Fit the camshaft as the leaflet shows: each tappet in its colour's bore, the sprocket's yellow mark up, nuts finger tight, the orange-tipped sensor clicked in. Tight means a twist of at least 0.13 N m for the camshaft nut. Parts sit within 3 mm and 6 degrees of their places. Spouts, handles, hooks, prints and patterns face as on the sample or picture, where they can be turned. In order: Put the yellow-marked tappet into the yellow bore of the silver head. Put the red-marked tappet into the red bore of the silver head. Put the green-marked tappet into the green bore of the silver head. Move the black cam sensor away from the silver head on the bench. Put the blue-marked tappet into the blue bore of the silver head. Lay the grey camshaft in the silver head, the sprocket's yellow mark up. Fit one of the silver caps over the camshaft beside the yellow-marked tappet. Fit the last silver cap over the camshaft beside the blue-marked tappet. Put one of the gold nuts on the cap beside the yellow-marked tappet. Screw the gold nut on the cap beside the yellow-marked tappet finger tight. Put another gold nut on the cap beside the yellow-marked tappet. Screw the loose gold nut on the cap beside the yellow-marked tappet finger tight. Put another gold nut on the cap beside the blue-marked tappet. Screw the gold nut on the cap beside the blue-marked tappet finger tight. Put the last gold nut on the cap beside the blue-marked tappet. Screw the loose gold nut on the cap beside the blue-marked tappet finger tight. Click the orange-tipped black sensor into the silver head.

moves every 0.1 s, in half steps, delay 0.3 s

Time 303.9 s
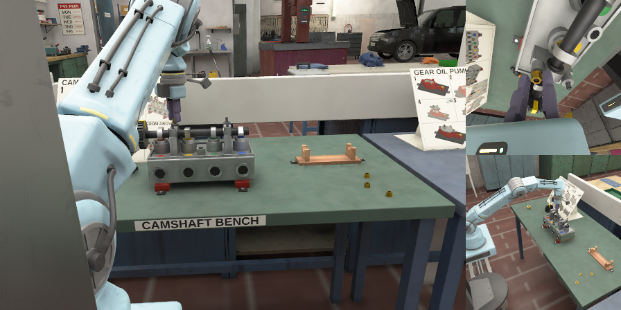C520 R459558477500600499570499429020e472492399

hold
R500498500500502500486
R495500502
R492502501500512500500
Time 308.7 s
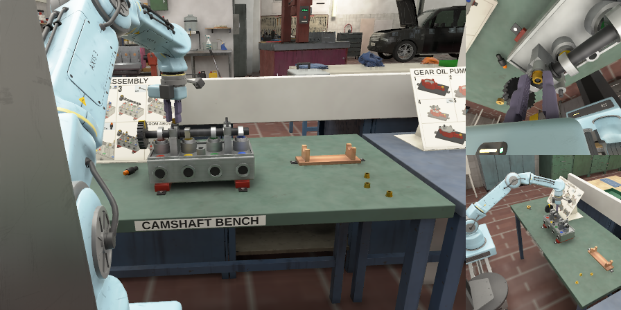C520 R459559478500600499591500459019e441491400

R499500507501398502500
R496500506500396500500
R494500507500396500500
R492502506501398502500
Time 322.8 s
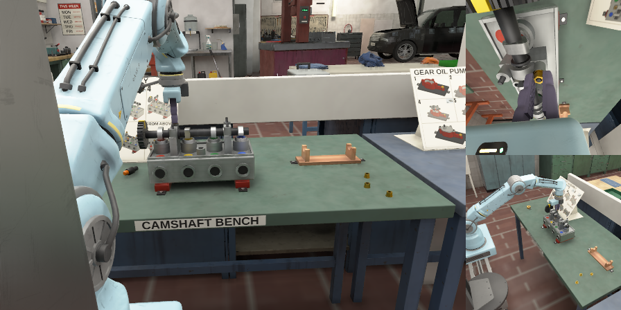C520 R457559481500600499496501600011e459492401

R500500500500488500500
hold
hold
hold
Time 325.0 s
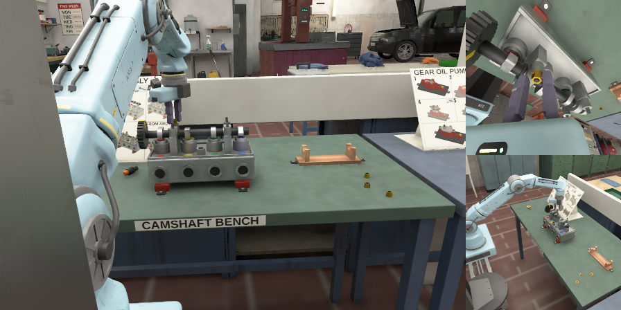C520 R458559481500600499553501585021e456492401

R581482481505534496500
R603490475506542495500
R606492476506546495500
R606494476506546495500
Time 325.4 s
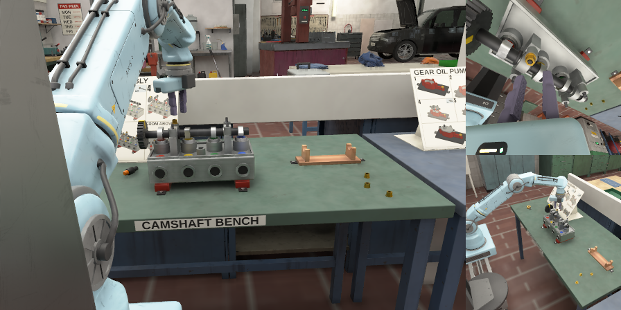C520 R465552480502600500561499579026e457489400

R607494475507546497500
R607500475507546497500
R606510476507544497500
R604524477510542498500
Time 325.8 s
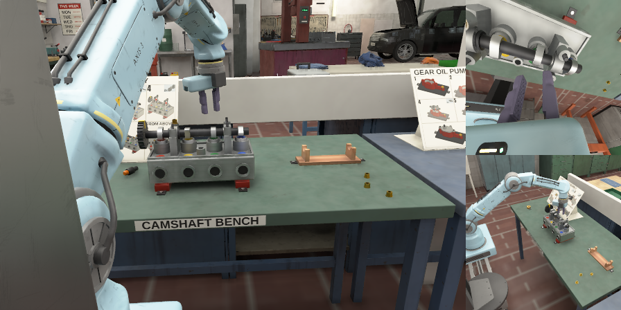C520 R488551474506600504584493554026e465484395

R601532476510542498500
R599540477510542498500
R597544478510540498500
R597544478508540499500e548522500
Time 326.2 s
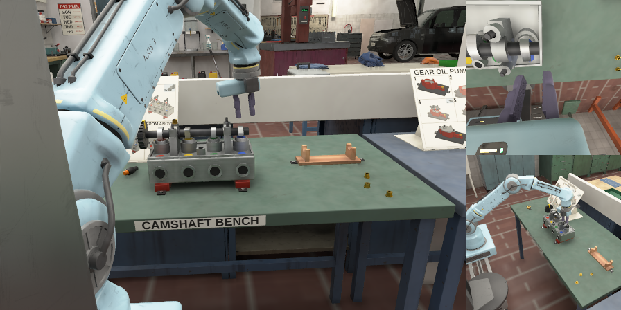C520 R509553469509599507596489526026e473483392

R597542478511540500500
R600544479511540500500
R599544477511540500500
R598544479513540500500
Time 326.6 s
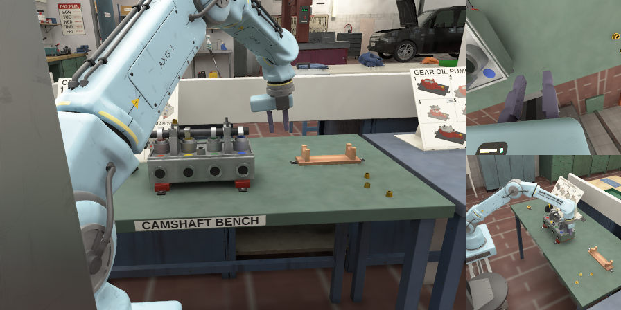C520 R533563463514598511599487490026e482487392

R599542477513540500500
R597542478512538501500
R597544478512538501500
R597544478514540502500
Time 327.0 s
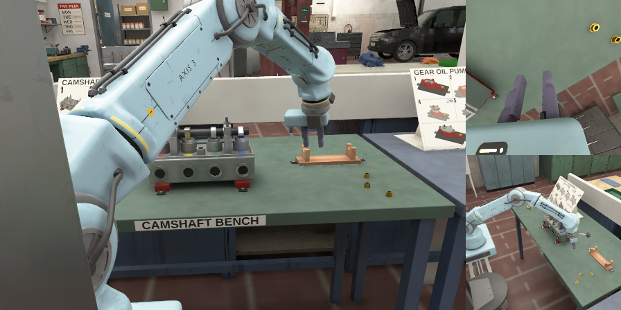C520 R555573458518597515591490459026e493495393

R593540477514538502500
R573532482512530501500
R551524488509520500500
R526512495504510500500
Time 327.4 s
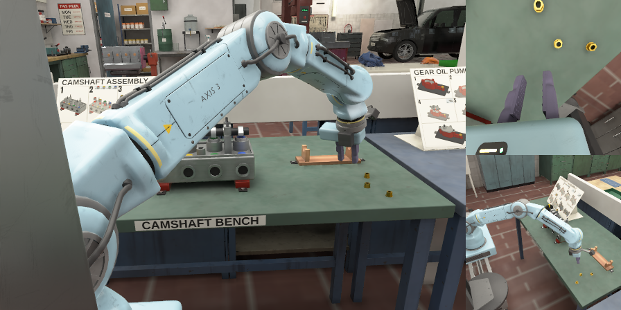C520 R576583453521596518574496433026e506507392

hold
hold
hold
hold
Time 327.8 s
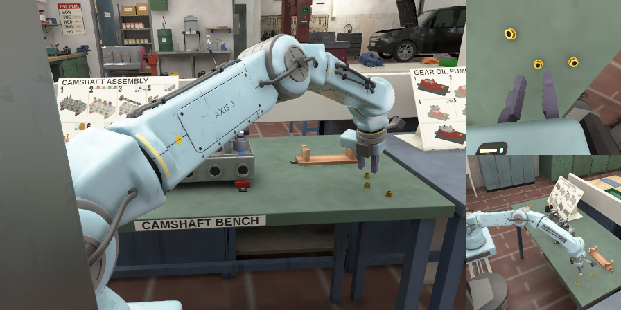C520 R586587451523595520565500424026e513516391

hold
R502520504
R503540507499502498500
R503546507
R501534506500502500500
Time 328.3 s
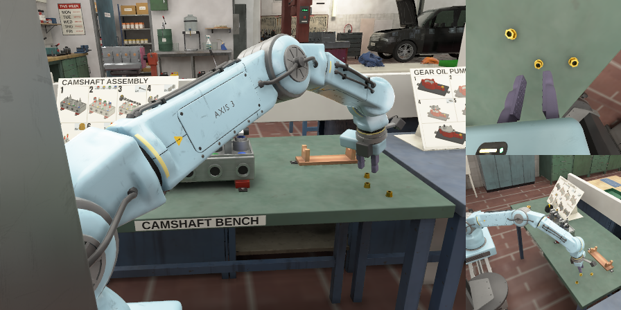C520 R586587451523595520565500424026e513516391

R499528503
R499526503
hold
R498506501
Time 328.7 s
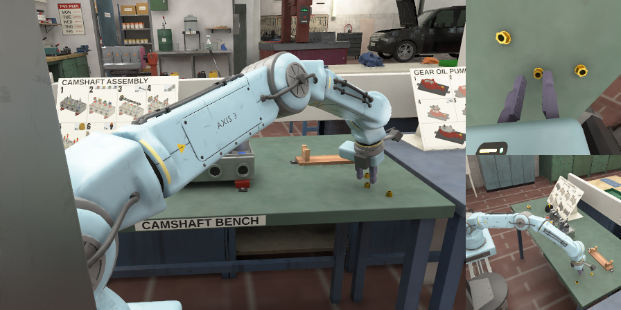C520 R586596452524595519564500423026e514522392

hold
R500500500
R500498500500500500482
hold
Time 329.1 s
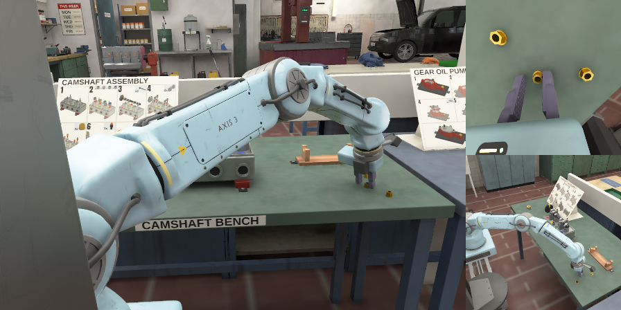C520 R586599452524595519564500423026e514525393

R499500503
R499500503
hold
hold
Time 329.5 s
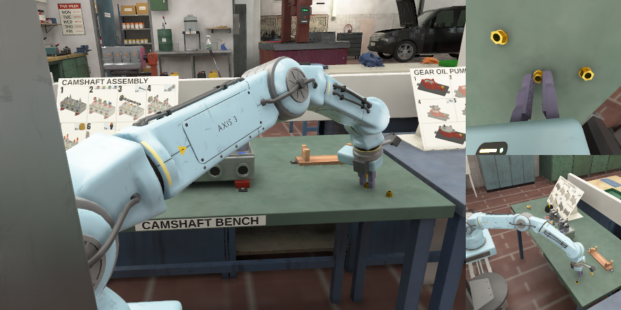C520 R586598453524595519564500423012e514524393

R500494500
R494472501
R481448502500496500500
R449442503500490500500e468420497
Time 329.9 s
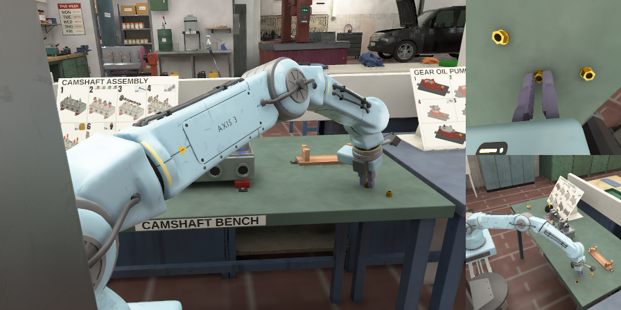C520 R586598453524595519564500423012e514525393

R420446508498484501500
R404448511496480502500
R401450510496478502500
R400454508498478501500
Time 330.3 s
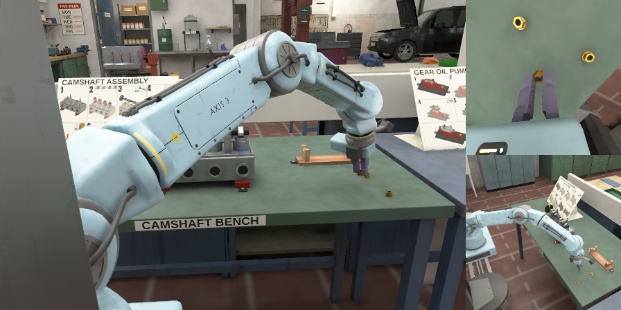C520 R578588454523595521568500426012e510514392

R401452510498480501500
R403452509497480503500
R405454508499480503500e452442482
R403452509498480501500e451444478
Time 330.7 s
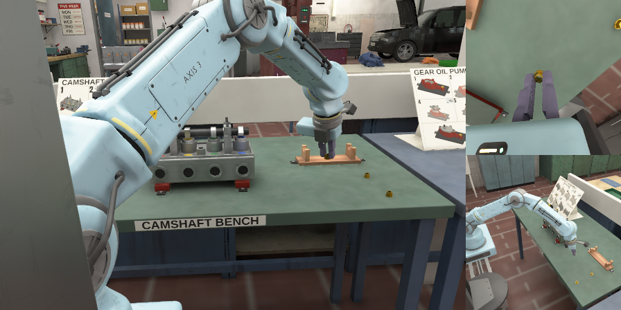C520 R556577456519596523579499439012e497495391

R399452511498480501500
R401452510498480501500
R401452510500480500500
R403452509501480502500
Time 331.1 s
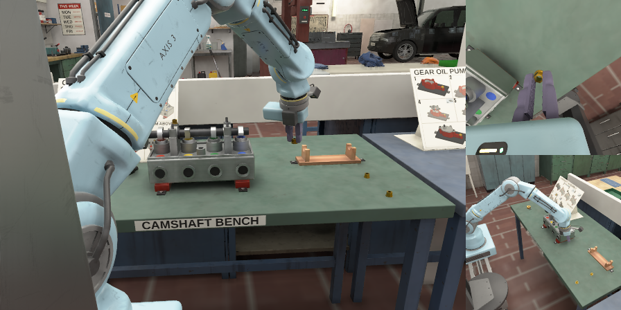C520 R535566458514596524587499452012e485482388

R403454509501480502500
R399458511500478500500
R396464512500478500500e460474479
R395476510500478500500
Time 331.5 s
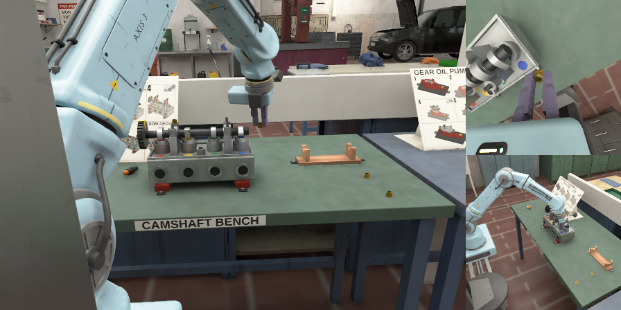C520 R514556460510596526594500465012e473473383

R397486510500478500500
R390494510501478502500
R390496510503478501500
R393498511502476499500
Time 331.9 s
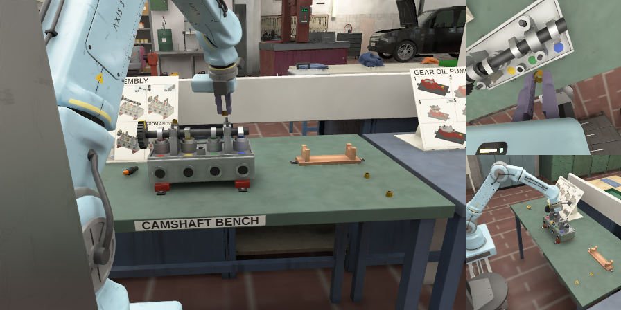C520 R491549463505596528598500482012e464467378

R399502511502478499500
R429510508503486501500
R460518503503492501500e494504505
R484516503500496500500e502504505
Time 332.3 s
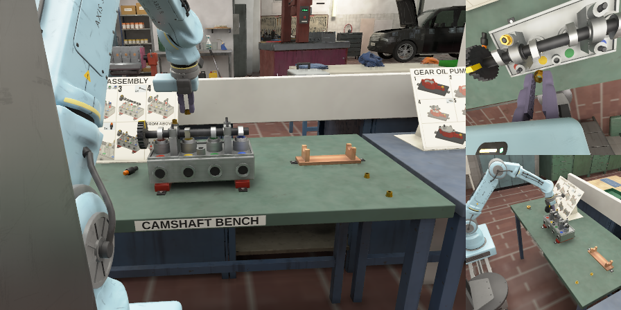C520 R467549465501596529600500499012e454465377

hold
R500500500
hold
hold
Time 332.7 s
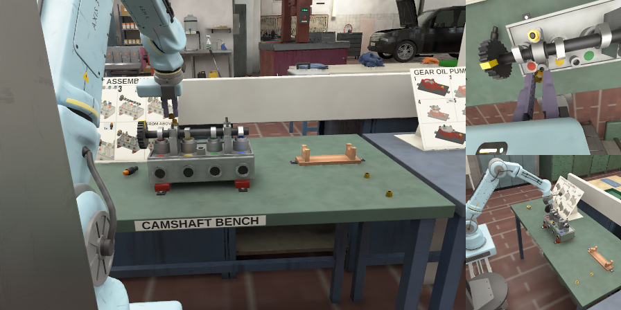C520 R459551466499595530600500505012e451465378

R500504500
R502510499
R501512497
R501512497
R500510500
R501512502
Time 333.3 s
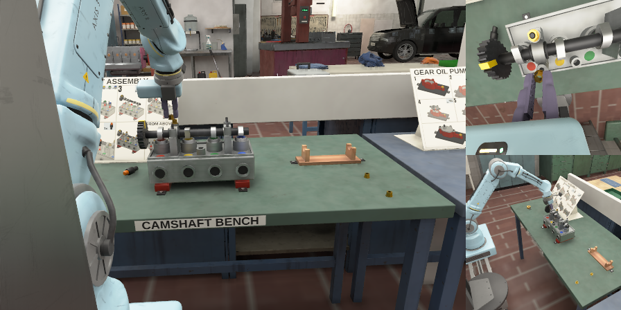C520 R459552466499595530600500505012e452466378

R500510500
R500510500
R500512500
R500510500
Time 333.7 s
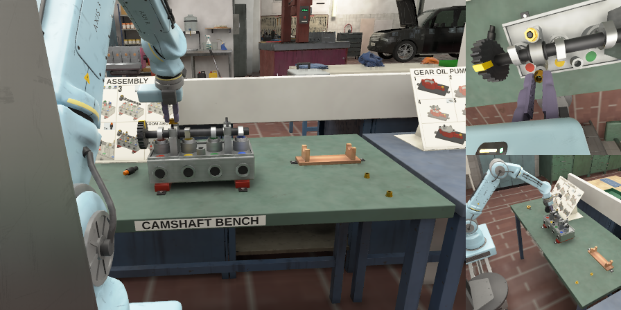C520 R459555466499595530600500505012e452466379

hold
R500500500
hold
hold
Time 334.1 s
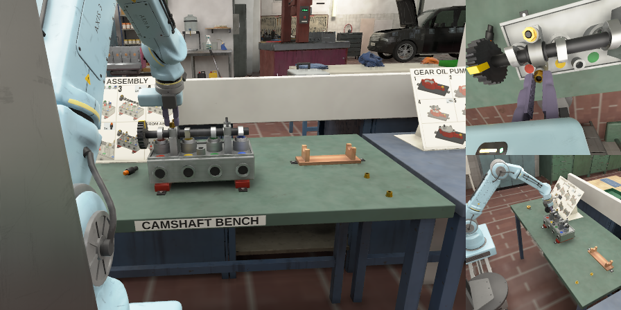C520 R459557466499595530600500505012e452467380

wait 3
R504500500500500500511
R510500502499494498500
R506500504491460489500
R499500507479424479500
R497502508474408477500
R494502507474404481500
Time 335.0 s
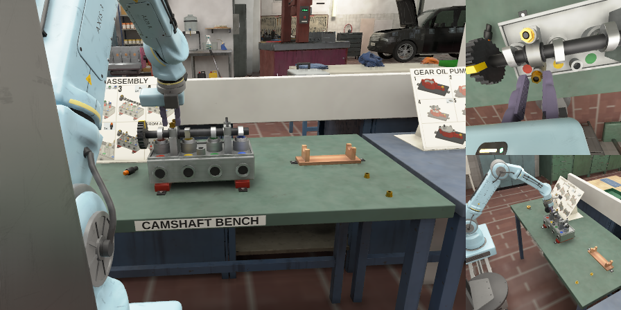C520 R460557466499596529599498511023e452467380

R496502506475404487500
R494502505474406492500
R493502503484406494500
R490502502495402498500e524514509
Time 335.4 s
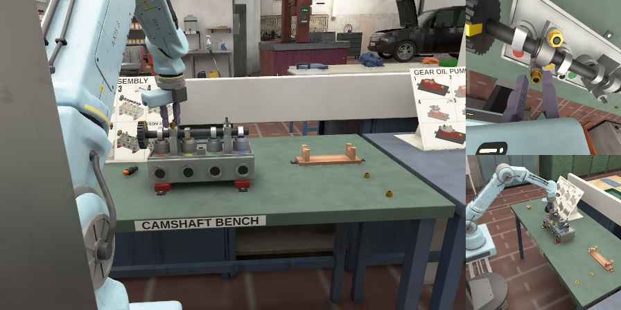C520 R459557467500600509568493573023e456473386

R493500499498402501500e528506503
R493500499498402501500
R490500498500402500500
R491500495500402500500
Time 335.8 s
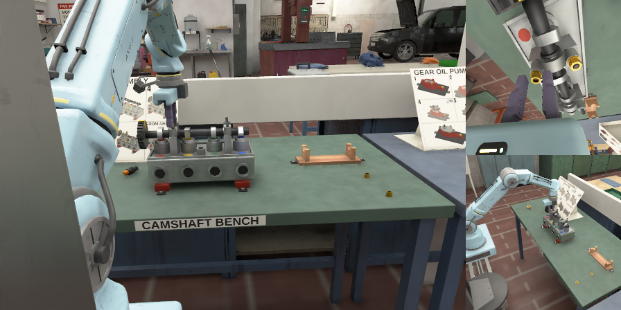C520 R458558468501600499502501600023e460479391

R493500494500400500500
R493500494500402500500e525502497
R495500494500402500500e527502497
R499500492500402500500e524502496
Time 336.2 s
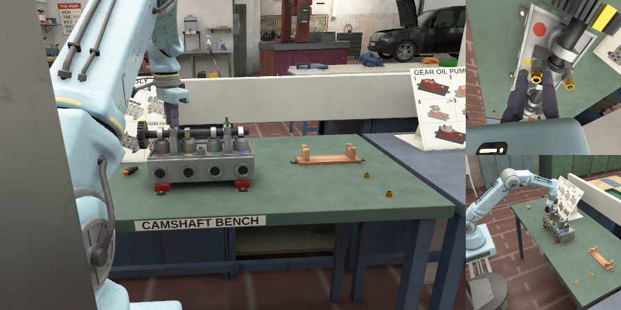C520 R456558467501600499433501574023e465479391

R498500490500402500500
R500500491500402500500
R502500490500402500500
R505500491500402500500
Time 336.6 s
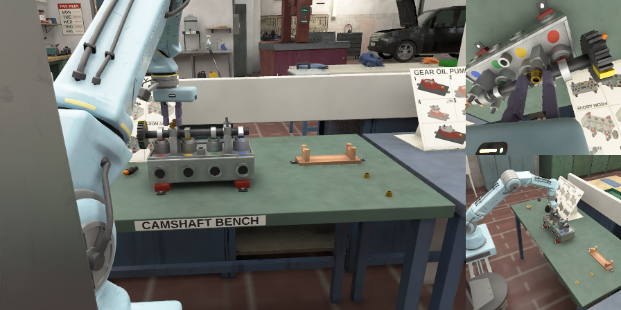C520 R455558466501600499400501509023e470480391

R506500493500402500500
R506500493500402500500e528508498
R508500494500402500500e530510499
R509500496500402500500e526510499
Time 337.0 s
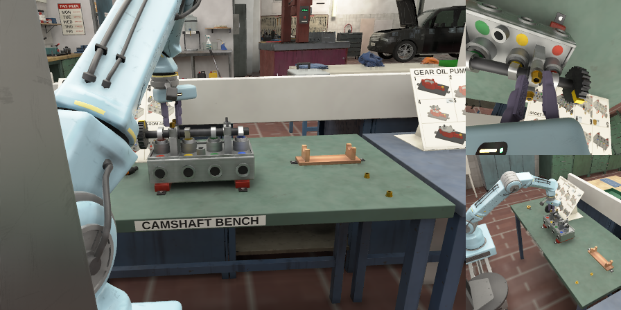C520 R456557464501600500421500439023e474480389

R508500499500402500500e522510501
R511500500498402501500e522512501
R510500502498402501500e521512502
R508500503500406500500e519512502
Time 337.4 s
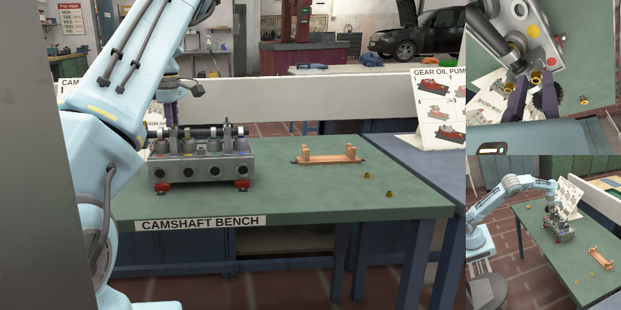C520 R457558463501600500484500401023e480481389

R505500502500438500500
hold
hold
R500500500500500500500
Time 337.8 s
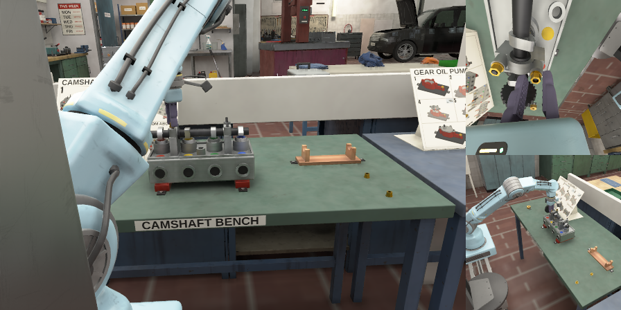C520 R459557463501600499551499414023e485484389

hold
R498500501500500500483
R495500504
R493502508500504500500
R493502503500538500500
R493502499500578500500
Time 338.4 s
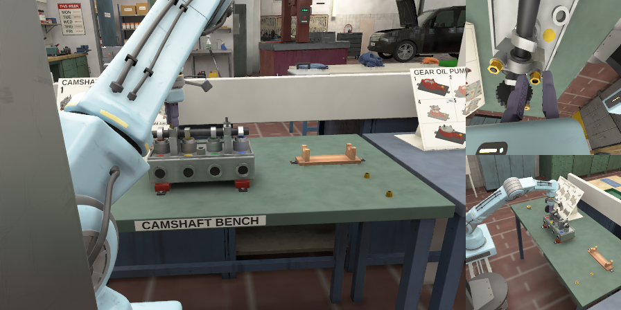C520 R459558463501600499555499416021e485485390

R493502499500596500500
R493502499500600500500
R494502501500602500500e482492499
R493502503500602500500
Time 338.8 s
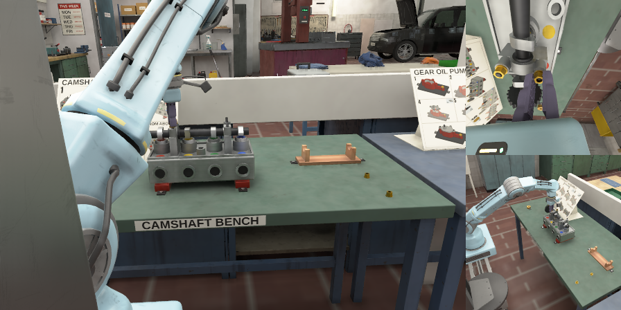C520 R458558464501600499528499404011e483484390

R493502503500604500500
R494502505502604499500
R494502507502606499500e479494503
R496502506500604500500e480498505
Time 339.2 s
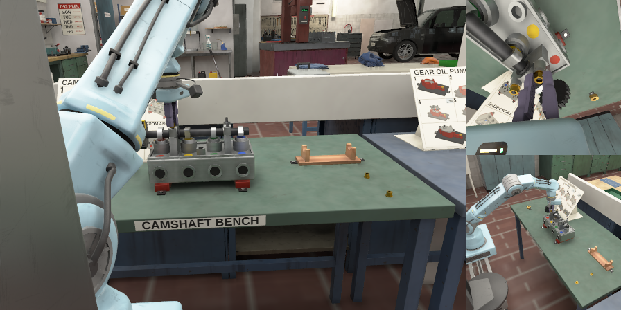C520 R457558464500600499454499411011e478482390

R497502508500604500500
R497502508500606500500
R499502507500604500500
R501502506500604500500e479498503
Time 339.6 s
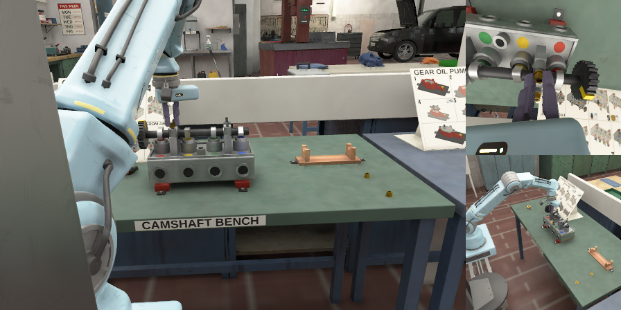C520 R456558465500600499404500471011e474480390

R501502508500604500500
R502502505500604500500
R504502505500604500500
R504502505500606500500e479498503
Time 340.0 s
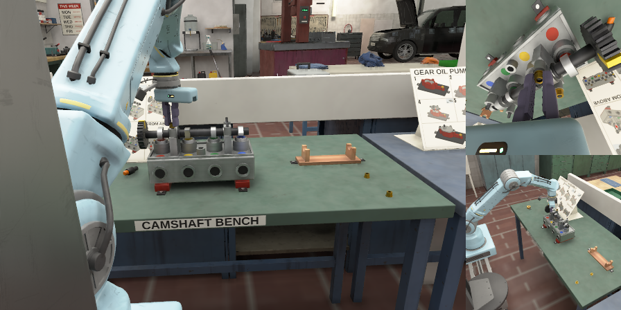C520 R456558466500600499412501548011e468479390

R505502502500604500500
R505502502500604500500
R504502500499604498500
R505502498500606500500
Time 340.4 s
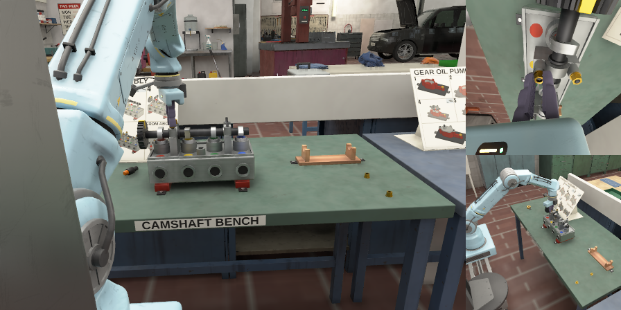C520 R457558467500600499472501596011e463478391

R505502498500606500500e479496498
R503502497500604500500
R502502495500604500500
R502502495500604500500
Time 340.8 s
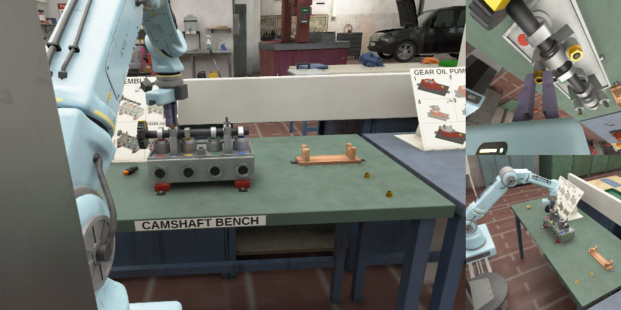C520 R458558467500600499549500587011e457477390

R499502494500604500500
R499502494500604500500e473500499
R498502495500572500500
R497502497500530500500
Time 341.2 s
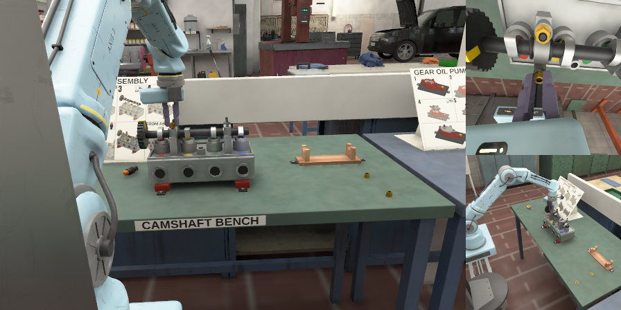C520 R459558466500600500597500526011e452477390

hold
hold
R501502497500498500510
R504502498500492500508e495500502
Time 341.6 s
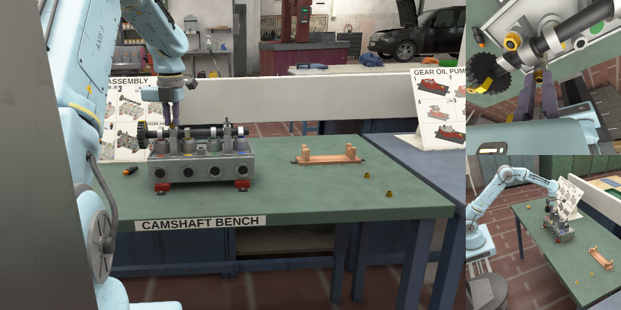C520 R459558465500600500596500473011e448477390

R503502503500462500500e499502503
R502502505500430500500
R502500505500412500500
R499498507500402500500
